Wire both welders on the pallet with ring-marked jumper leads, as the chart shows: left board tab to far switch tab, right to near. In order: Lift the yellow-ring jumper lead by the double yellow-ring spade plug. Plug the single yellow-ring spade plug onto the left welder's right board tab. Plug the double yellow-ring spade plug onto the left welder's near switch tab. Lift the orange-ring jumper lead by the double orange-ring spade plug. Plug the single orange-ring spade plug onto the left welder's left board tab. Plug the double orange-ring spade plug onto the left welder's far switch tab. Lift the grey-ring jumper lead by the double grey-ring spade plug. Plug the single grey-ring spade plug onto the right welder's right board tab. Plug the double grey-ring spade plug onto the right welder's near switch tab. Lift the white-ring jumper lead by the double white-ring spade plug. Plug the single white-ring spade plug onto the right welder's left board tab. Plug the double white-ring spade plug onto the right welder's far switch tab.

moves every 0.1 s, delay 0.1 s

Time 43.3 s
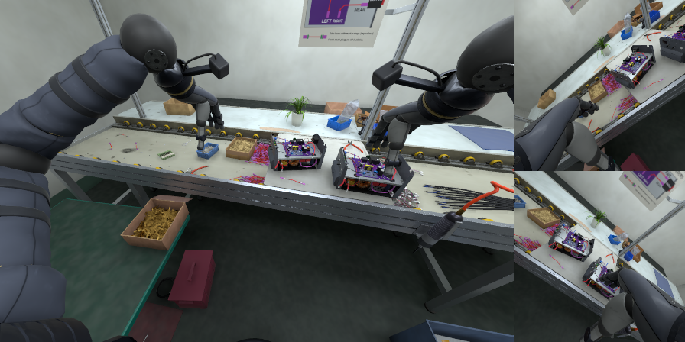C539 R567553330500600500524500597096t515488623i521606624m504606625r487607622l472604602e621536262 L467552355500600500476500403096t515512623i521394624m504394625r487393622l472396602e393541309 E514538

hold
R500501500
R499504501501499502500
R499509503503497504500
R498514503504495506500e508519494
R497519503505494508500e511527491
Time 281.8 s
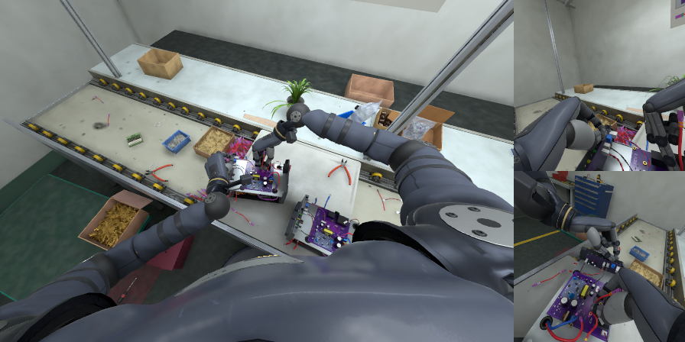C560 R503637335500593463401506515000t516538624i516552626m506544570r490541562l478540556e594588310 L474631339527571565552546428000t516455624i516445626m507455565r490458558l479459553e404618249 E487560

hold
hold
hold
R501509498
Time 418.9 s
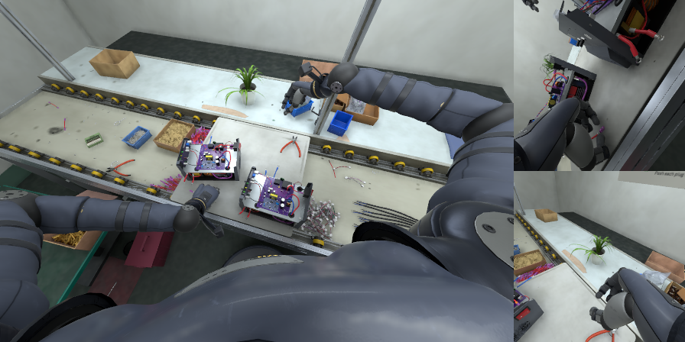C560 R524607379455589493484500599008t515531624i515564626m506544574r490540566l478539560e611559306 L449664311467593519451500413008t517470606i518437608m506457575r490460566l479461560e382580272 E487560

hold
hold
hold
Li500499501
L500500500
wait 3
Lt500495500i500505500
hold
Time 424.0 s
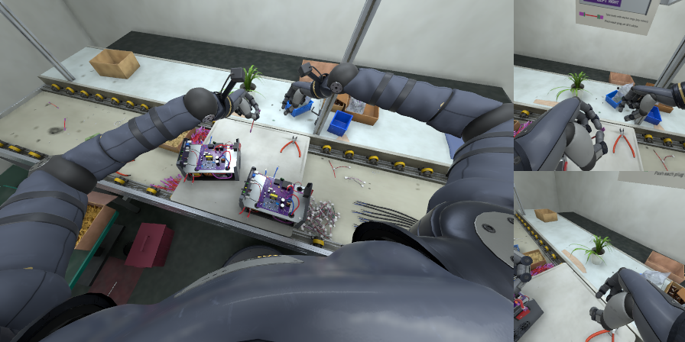C560 R524607379455589493484500599008t515531624i515564626m506544574r490540566l478539560e611559306 L499597361570571509513500401000t517464606i519447608m507456567r490458559l479460554e401577291 E487560

L525500526503498481500
L524500525503498483500
L522500522503499485500
L518500518502499487500
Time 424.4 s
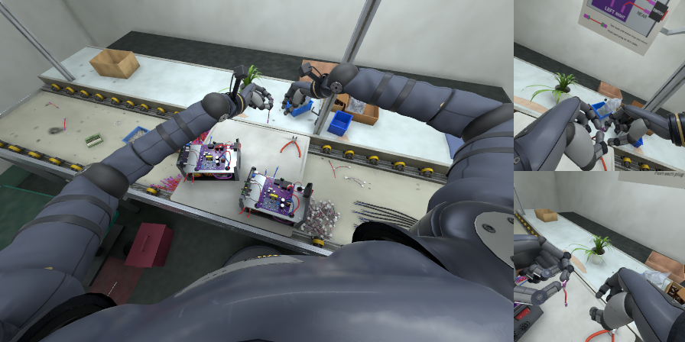C560 R524607379455589493484500599008t515531624i515564626m506544574r490540566l478539560e611559306 L511595373586549513515500401000t518464606i519447608m507456566r490458559l478459553e412586292 E487560

L511500512501499492500e514506502
L505500504501499497500e506502501
Lt500496499
Lt500497499i500503498
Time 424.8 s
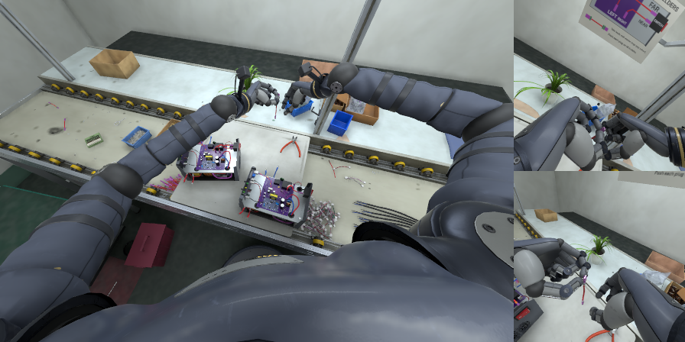C560 R524607379455589493484500599008t515531624i515564626m506544574r490540566l478539560e611559306 L517595378591538515516500401000t518464606i519447608m507456566r490458558l478459553e418589293 E487560

Lm500500501r500500501l501501501
hold
Lm500500502r500501501
hold
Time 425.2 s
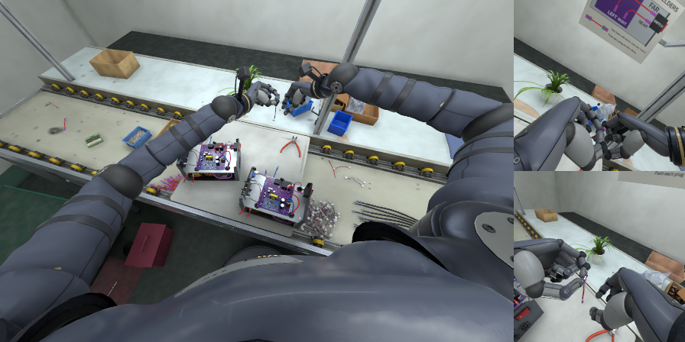C560 R524607379455589493484500599008t515531624i515564626m506544574r490540566l478539560e611559306 L517595378591538515516500401000t517464607i519447608m507456567r490458559l479460554e418589293 E487560

hold
hold
R492506500506496502500
R483511500511494504500
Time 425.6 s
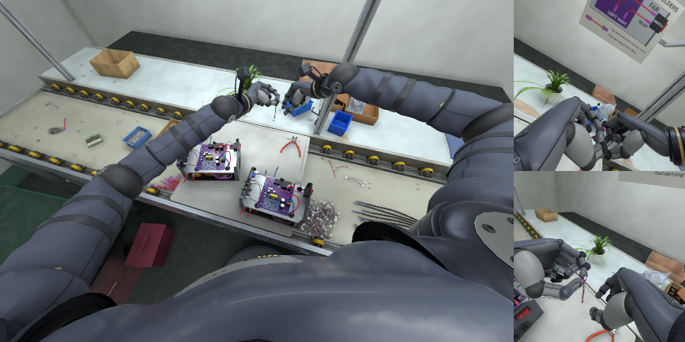C560 R524607379455589494483499599008t515531624i515564626m506544574r490540566l478539560e611559306 L517595378591538515516500401000t517464607i519447608m507456568r490459560l479460554e418589293 E487560

R481512498509495504500
R484509497
R490505498
hold
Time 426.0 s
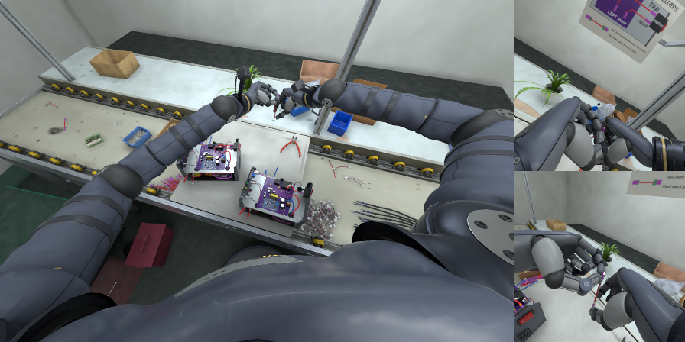C560 R516612379452587500477488597008t515531624i515564626m506544574r490540566l478539560e610563307 L517595378591538515516500401000t517464607i519447608m507456568r490459560l479460554e418589293 E487560

R500500500 L500500500
hold
Rt500503500i500495500
Rt500504500i501494500
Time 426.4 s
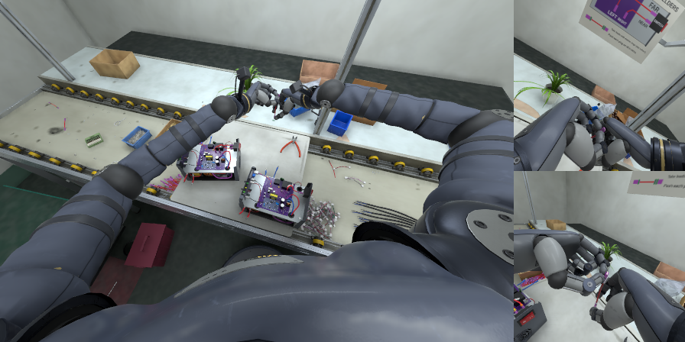C560 R516612379452587500477488597008t515531624i515564626m506544574r490540566l478539560e609564307 L517595379591538515516500401000t517464607i519447608m507456568r490459560l479460554e418589293 E487560

Rt500504500i501494500
Rt500504500i501494500
Rt500504500i501494500
Rt500504500i501494499
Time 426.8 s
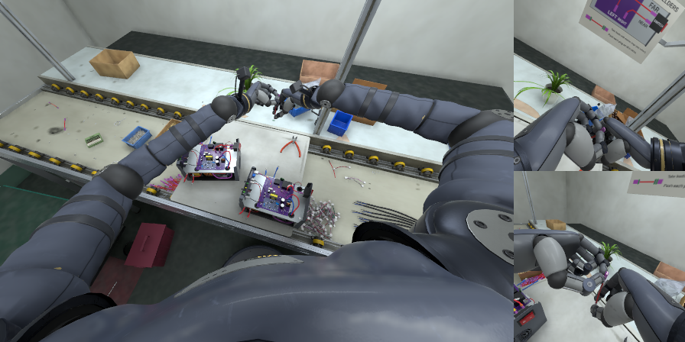C560 R516612379452587500477488597000t515536624i516556626m506544574r490540566l478539560e609564307 L517595379591538515516500401000t517464607i519447608m507456568r490459560l479460554e418589293 E487560

Rt500500499i500497499
R500500500t501505498i501493497m500500499l501500499
Rt501510496i501489496m500500497r500500497l501500497
Rt501512496i502487495
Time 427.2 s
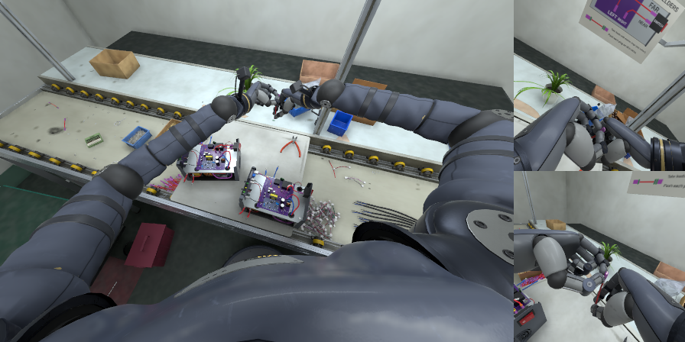C560 R516612379452587500477488597000t515536624i517553626m506544574r490540566l479539559e609564307 L517595379591538515516500401000t517464607i519447608m507456568r490459560l479460554e418589293 E487560

Rm500500497r500500497l501500497
Rt501511497m500500497r500500497l501501497 Li500502499
Rm500500497 Lt500499500i500501500
Rm500500497r500500497l500500498 Lt500501500i500499500
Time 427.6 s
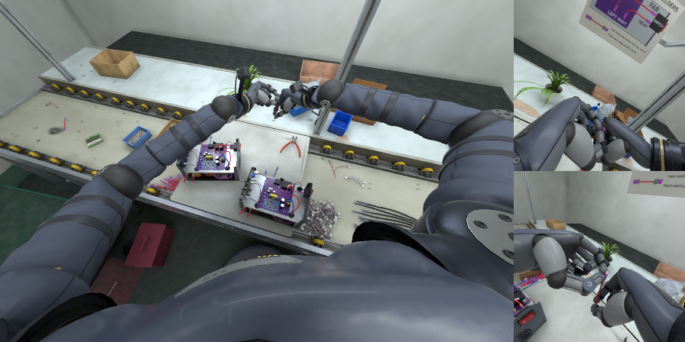C560 R516612379452587500477488597000t515537624i516553626m506544570r490540561l479540555e609564307 L517595379591538515516500401000t517464607i519447608m507456568r490459560l479460554e418589293 E487560

Rm500500497r500501497l500500498 Lt500503500i500498500
Lt500504500i500496500
Rm500500497r500501498l500501498 Lt500506501i499491500m500500502r500500502l500500502
Lt500503500m500501503l500500503
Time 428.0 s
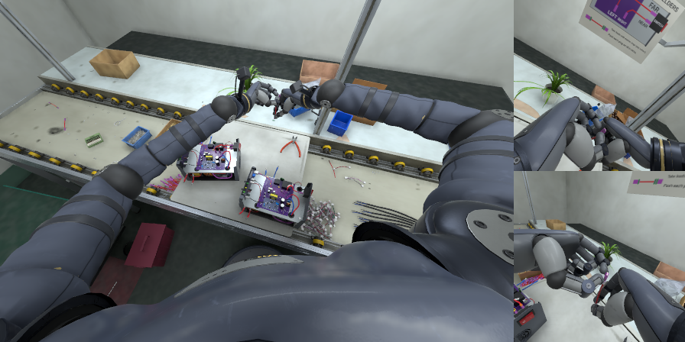C560 R516612379452587500477488597000t515537624i516553626m506544566r490541558l479540553e609564307 L517595379591538515516500401002t517467607i519444608m507456568r490459560l479460554e418589293 E487560

Lm500500505r500500502
Rm500501498r499501499l500501499 Lr500500502
Lr500500502l500500502
Lm500500501r500500502
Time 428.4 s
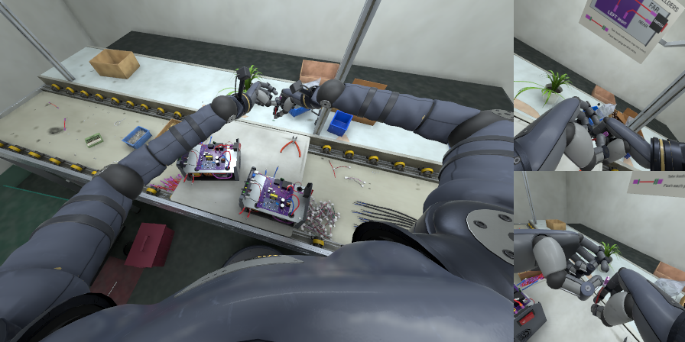C560 R516612379452587500477488597000t515537624i516553626m506544564r490542557l478541551e609564307 L517595379591538515516500401008t517469607i518437608m507456573r490459563l478460557e418589293 E487560

Rr500501499 Lr500500502
L498499499l500501501
L488495498r500501501
L476491495501500500500r500501501l501501501
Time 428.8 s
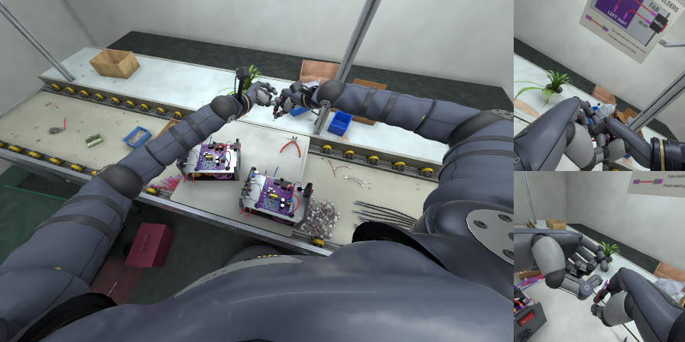C560 R516612379452587500477488597000t515537624i516553626m506545563r490543556l478542551e609564307 L516595378591538515516500401008t517470607i518437608m507457574r490459565l478460559e418589293 E487560

L471494489504502505500
L471500484507504510500
L476504482509505512500
R501500498500499500500 L481507482510505513500e474490490
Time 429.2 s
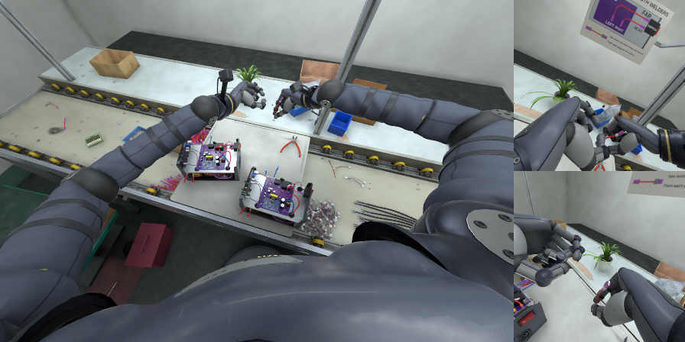C560 R516612379452587500477488597000t515537624i516553626m506545563r490543556l478542551e609564307 L505593374589544515514507401008t517470607i518437608m507457574r490460566l479461560e407586289 E487560

R502502486498494500500 L483509482510505513500
R502503473496488499500 L482509482510505513500
R501504465495484499500 L482509482510505514500
R501505462494482499500 L483509482510505514500
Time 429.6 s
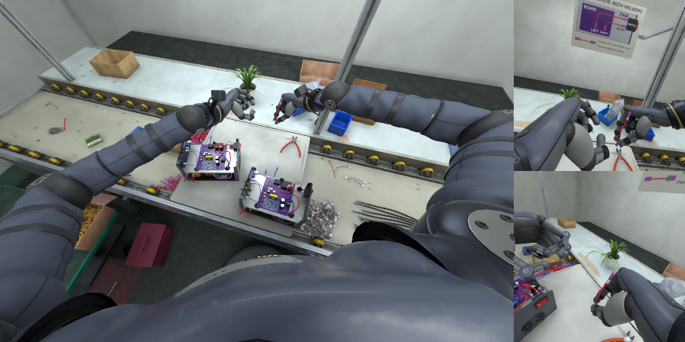C560 R517613370453588491466492594000t515537624i516553626m506545563r490543556l478542551e611562305 L495598365578560518502526403008t517470607i518437608m507457574r490460566l479461560e396583284 E487560

R502505461494482499500 L483509482510505513500
R502506461493482499500 L483510482510505513500
R502506461493482499500 L483510482510505514500
R501505461493482499500 L483510482510505514500
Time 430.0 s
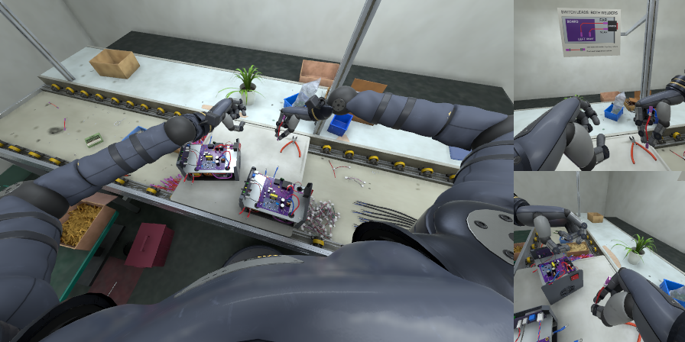C560 R518616353460587471442501581000t515537624i516553626m506545563r490543556l478542551e615561301 L487602358566572523488540409008t517470607i518437608m507457574r490460566l479461560e388581278 E487560

R501505461493482499500 L482509482510505513500
R501506460493481499500e502500498 L482510481509505513500
R501506461494482499500 L483510481510505513500
R501505461494482499500 L483509482510505513500
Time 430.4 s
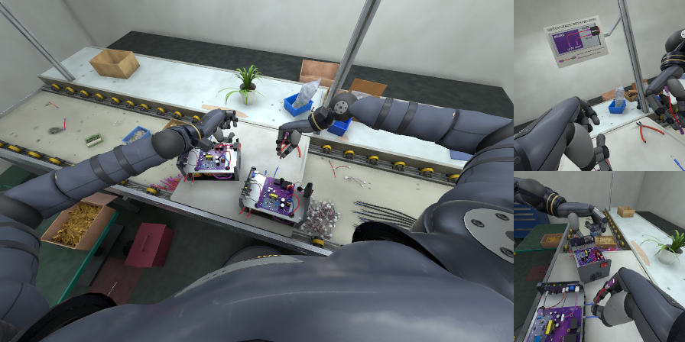C560 R519618334472583453422508562000t515537624i516553626m506545563r490543556l478542551e617561299 L479607350552580530473549417008t517470607i518437608m507457574r490460566l479461560e381579272 E487560

R501506461493482499500 L483510482510505514500
R500509463493483499500 L483510482510505514500e487492484
R500520472495487500500 L483511481509505513500
R500530483497492500500 L483510482509505513500
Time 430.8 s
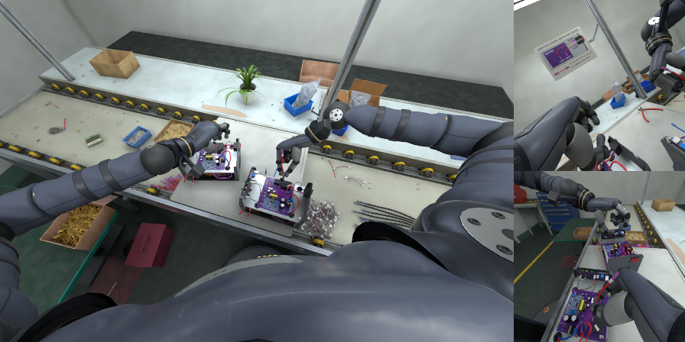C560 R519621319485579441410514541000t515537624i516553626m506545563r490543556l478542551e616563300 L472611343539584539458554427008t517470607i518437608m507457574r490460566l479461560e374577264 E487560

R500529492 L485510484509504512500
R500522498500499500500 L488508487507504510500
R501512500 L493505492504503506500
R500504500
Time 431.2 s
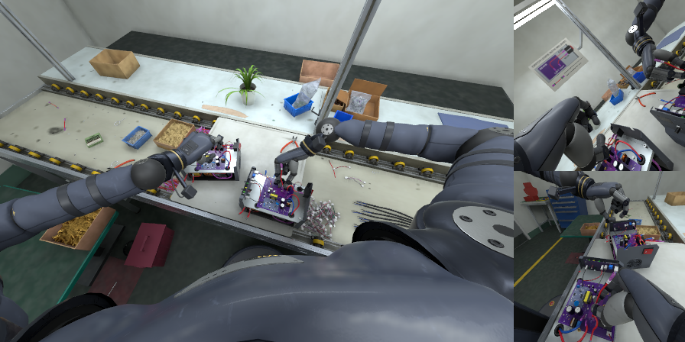C560 R520633314489578438407514534000t515537624i516553626m506545563r490543556l478542551e614569301 L464615336526584548443554438008t517470607i518437608m507457574r490460566l479461560e370576256 E487560

hold
L500499500
hold
hold
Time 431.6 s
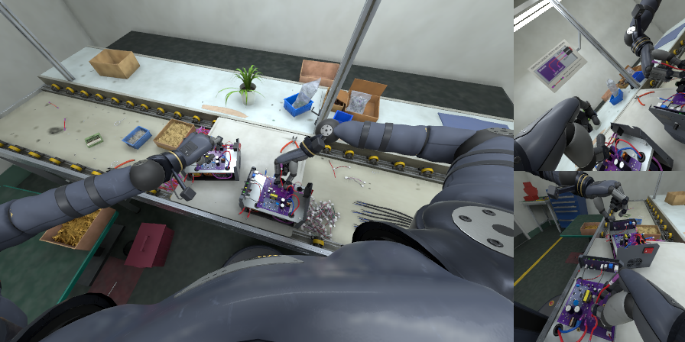C560 R520633314489578438407514534000t515537624i516553626m506545563r490543556l478542551e613569301 L464615336526584548442554439008t517470607i518437608m507457574r490460566l479461560e370576255 E487560

Lt501503504i499496506
Lt501514514i497483515
Lt501528517i497468516
Lt500533511i499465507
Lt498528502
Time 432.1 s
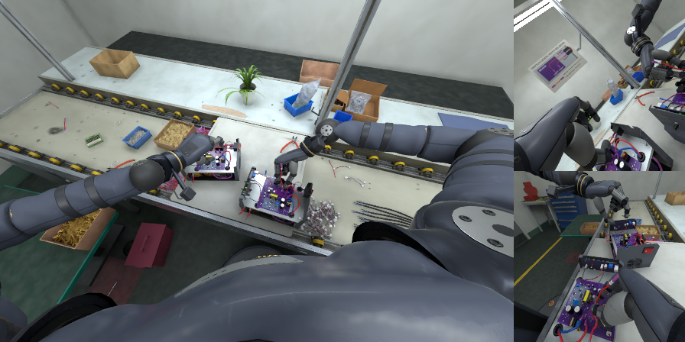C560 R520633314489578438407514534000t515537624i516553626m506545563r490543556l478542551e614569301 L464615336526584548442554438032t518484621i515417624m507457574r490460566l479461560e370576256 E487560

Lt497515499i501490498
Lt497507499
hold
hold
R501503500501500501500 Lt500492501i500510502
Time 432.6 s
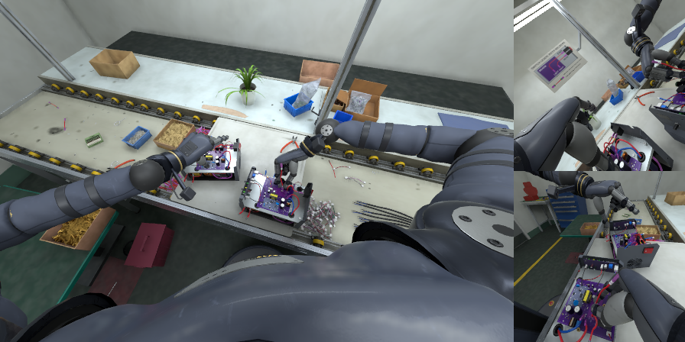C560 R520633314489578438407514534000t515537624i516553626m506545563r490543556l478542551e614569301 L464615336526584548442554438072t515512623i515394623m507457574r490460566l479461560e370576256 E487560

R502506499502500502500 Lt500484501i500518502
R501505499502501502500 Lt500485501i500516501
R501504499502502502500 Lt500488500i500512500
R500503499 Lt500487500i500512500
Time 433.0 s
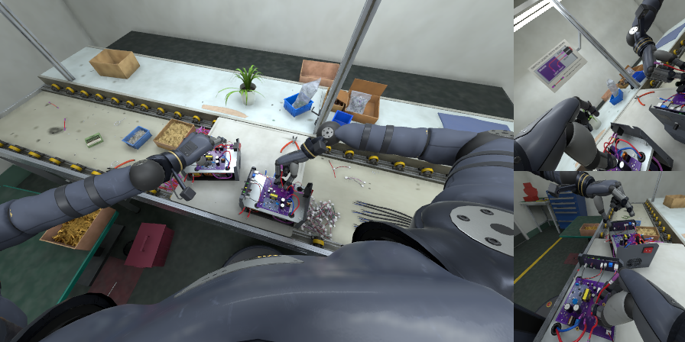C560 R520635314488579439407512534000t515537624i516553626m506545563r490543556l478542551e614570300 L464615336526584548442554438053t515500624i515408626m507457574r490460566l479461560e370576256 E487560

R500502499 Lt500486500i500512500
Lt500488500i500512500
R500501500 Lt500490500i500512500
Lt500492500i500512500
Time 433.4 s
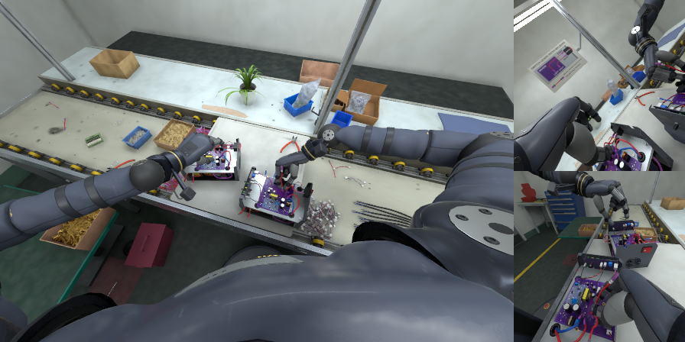C560 R520636314486579441407510536000t515537624i516553626m506545563r490543556l478542551e615570299 L464615336526584548442554438030t515484624i515423625m507457574r490460566l479461560e370576256 E487560

Lt500491500i500505500
Lt500491500i500506500
Lt500498499i500505499l500500499
Lt501496498i501509498m500500497r500500497l500500498
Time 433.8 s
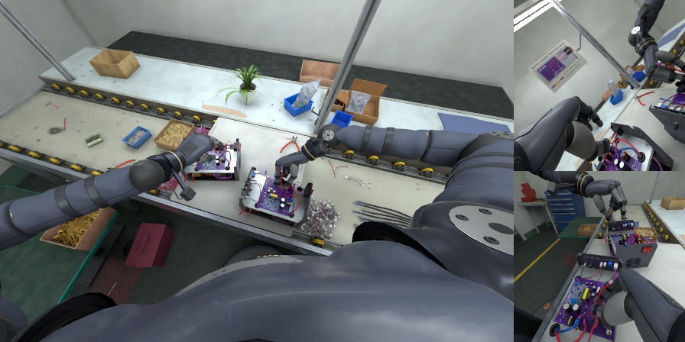C560 R520636314486579441407510536000t515537624i516553626m506545563r490543556l478542551e615570299 L464615336526584548442554438013t515473625i516435626m507457574r490460566l479461560e370576256 E487560

R500500500 Lt500500499i500501500m499500501r500500501l500499500
Lt500495499i500503499m499500500r500499500l500500499
R500500501 Lt500495500i500503499m500500497r500499498l500499498
Lt500496500m500500497r500500497
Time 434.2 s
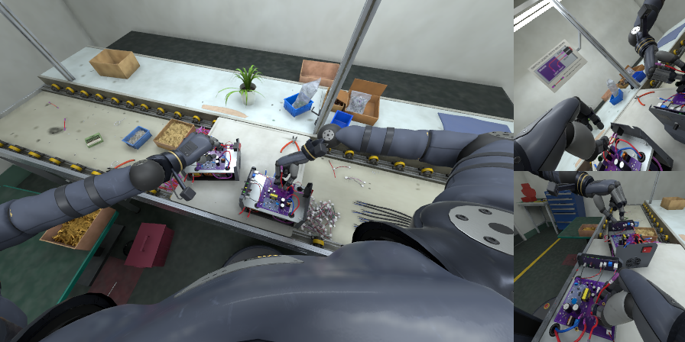C560 R520636314486579441407511536000t515537624i516553626m506545563r490543556l478542551e615570299 L464615336526584548442554438005t515469623i516441625m506457573r490460565l479461559e370576256 E487560

Lt499501501i499496501m500500502r500501502l500500502
Lt500501501i500499501m500500503r500500502l500501502
Lt500502501i499495501r500500502l500500502
Lm500500501r500500501l501500501
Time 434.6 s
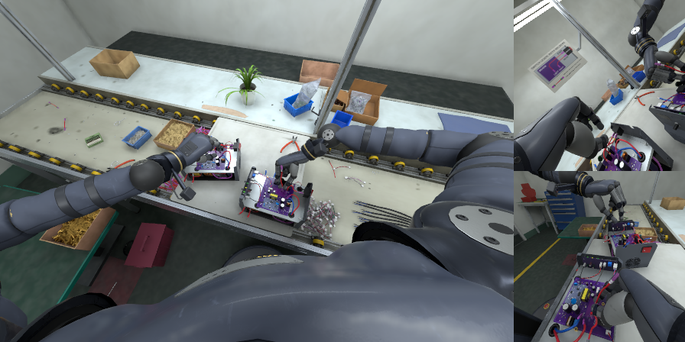C560 R520636315486579441407510536000t515537624i516553626m506545563r490543556l478542551e615570299 L464615336526584548442554438003t515467624i516441625m506457573r490460565l478461559e370576256 E487560

R499501500
hold
hold
hold
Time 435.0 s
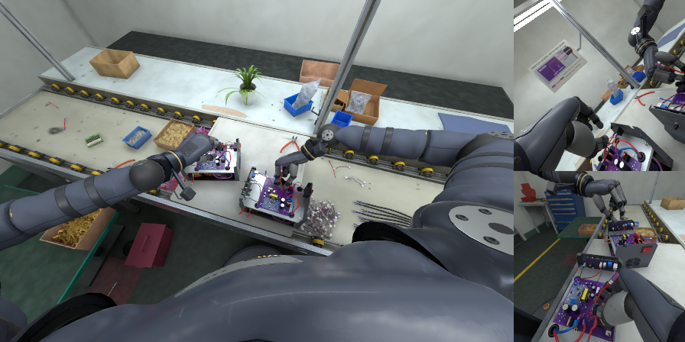C560 R520636315486579441407510536000t515537624i516553626m506545563r490543556l478542551e614570299 L464615336526584548442554438005t515468624i515439625m506457574r490460566l479461560e370576256 E487560

R500501499
hold
R500501499
R500502499
Re500496502
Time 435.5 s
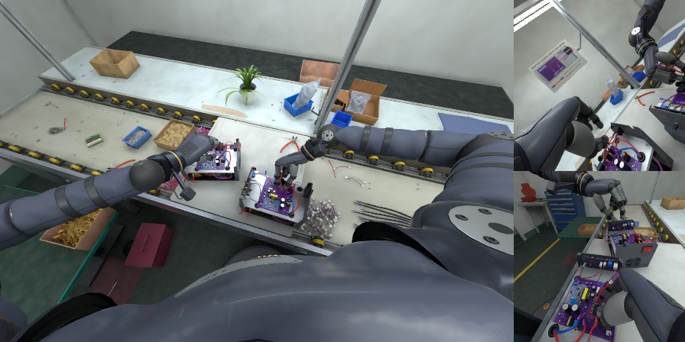C560 R520637314486579441407510536000t515537624i516553626m506545563r490543556l478542551e614570299 L464615336526584548442554438005t515468624i515439625m506457574r490460566l479461560e370576256 E487560

hold
hold
hold
R501500498503500501500
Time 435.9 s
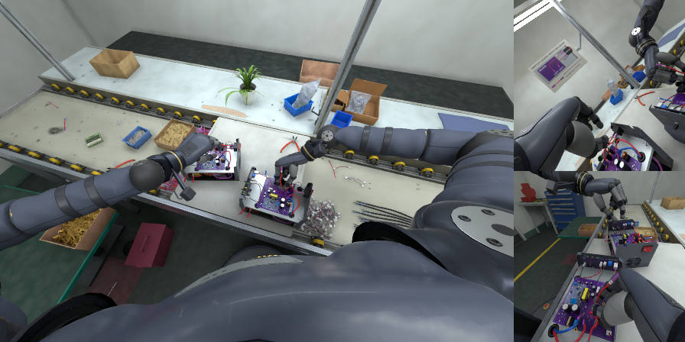C560 R520637314486579441407510536000t515537624i516553626m506545563r490543556l478542551e614569300 L464615336526584548442554438005t515468624i515439625m506457574r490460566l479461560e370576256 E487560

R501500497506500501500
R501500497507501501500
R501500497507502502500
hold
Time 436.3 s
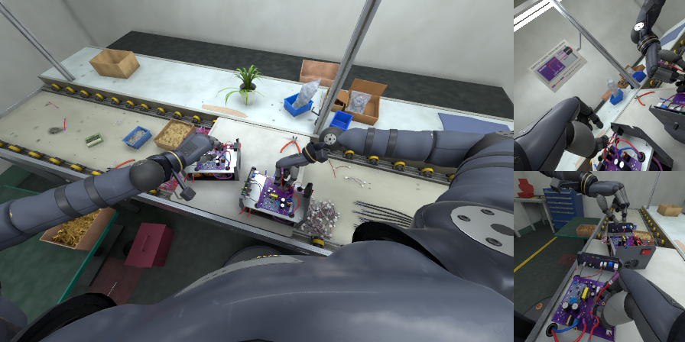C560 R520637314485583446407507537000t515537624i516553626m506545563r490543556l478542551e616568298 L464615336526584548442554438005t515468624i515439625m506457574r490460566l479461560e370576256 E487560

hold
hold
hold
hold
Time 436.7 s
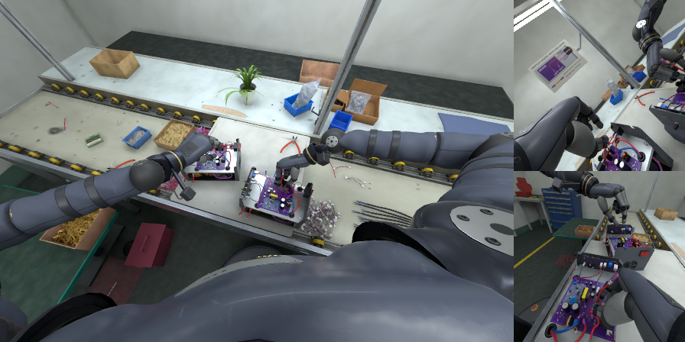C560 R520637314483585450408504538000t515537624i516553626m506545563r490543556l478542551e617568297 L464615336526584548442554438005t515468624i515439625m506457574r490460566l479461560e370576255 E487560

hold
hold
hold
hold
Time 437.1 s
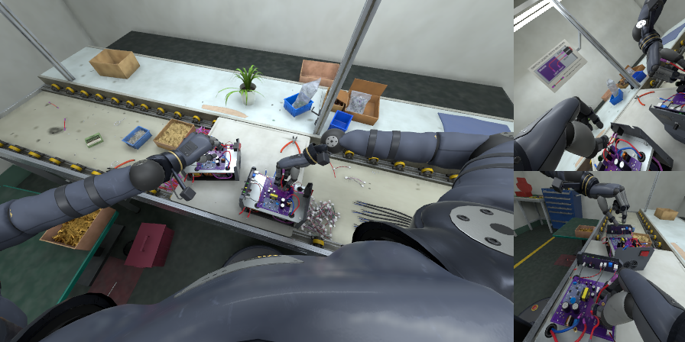C560 R520637314483585449408504538000t515537624i516553626m506545563r490543556l478542551e617568297 L464615336526584548442554438005t515468624i515439625m506457574r490460566l479461560e370576256 E487560

hold
R500501499502500499500
R500502498504500499500
hold
